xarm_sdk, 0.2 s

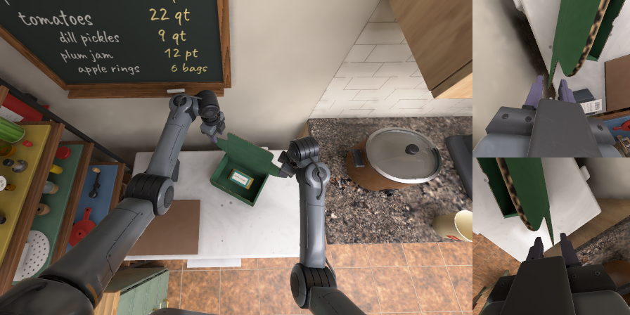R 476 -152 1083, 2 4 -100, 93 -37 0, 36. L 590 137 1083, -2 -5 -100, -93 37 0, 33. Base. Camera 215 7 1829, 36 4 -93, 12 -99 0
right.set_servo_cartesian([476.0, -151.8, 1083.1, 179.7, -2.7, 68.4])
right.set_gripper_position(324)
left.set_servo_cartesian([590.4, 137.1, 1082.5, 179.8, -2.9, -111.6])
left.set_gripper_position(301)
base.move(0.0, 0.0, 0.0)

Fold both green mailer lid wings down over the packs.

right.set_servo_cartesian([477.7, -152.3, 1064.8, 179.7, -2.7, 68.9])
right.set_gripper_position(224)
left.set_servo_cartesian([590.1, 135.9, 1064.6, 179.7, -2.9, -111.6])
left.set_gripper_position(214)
